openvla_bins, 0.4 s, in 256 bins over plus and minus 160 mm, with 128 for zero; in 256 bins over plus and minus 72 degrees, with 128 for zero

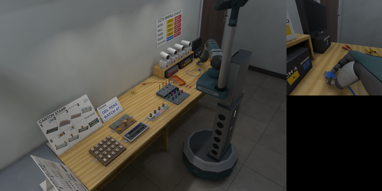R 659 -392 2531, -40 37 84, 71 -45 54, 6, tips 15 32 125, 15 62 126, 7 45 63. Base. Camera 1243, -6 -80 -59

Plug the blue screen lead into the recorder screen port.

128 132 131 131 128 131 0 127 127 128 128 129 129 128 128 128 128 128 128
